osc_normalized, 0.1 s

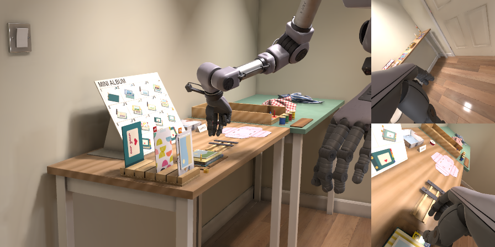R 223 -538 83, 15 10 -98, -81 -56 -18, 30, tips 15 24 125, 22 70 126, 5 69 125, -11 40 66, -27 38 59. L 593 425 239, 0 0 -100, -100 0 0, 96, tips 15 12 123, 26 -105 124, 5 -106 125, -16 -106 122, -40 -102 103. Base. Camera 1124 891 439, -47 -86 -19, -88 48 1

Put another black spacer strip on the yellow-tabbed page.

[0.000, 0.000, 0.000, 0.000, 0.000, 0.000, 0.32, 0.000, -0.023, 0.006, -0.001, 0.031, 0.006, 0.000, -0.019, -0.012, 0.000, 0.000, 0.000, 0.000, 0.000, 0.000, 0.000, 0.000, 0.000, 0.000, 0.000, 0.000, -1.00, 0.000, 0.000, 0.000, 0.000, 0.000, 0.000, 0.000, 0.000, 0.000, 0.000, 0.000, 0.000, 0.000, 0.000, 0.000, 0.000, 0.000, 0.000]
